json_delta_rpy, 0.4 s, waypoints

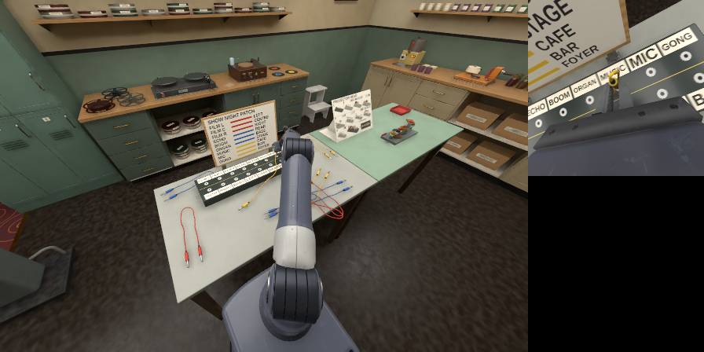R 714 -421 106, 61 -11 -78, -18 -98 0, 13. Base. Head -31 45. Camera 11 109 762, 60 -37 -71, -52 -85 0

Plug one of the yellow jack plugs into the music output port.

{"arm": {"position": {"x": 1.1, "y": 0.1, "z": -3.4}, "rotation": {"roll": -0.2, "pitch": -0.4, "yaw": 0.0}, "grip": 0.00}}
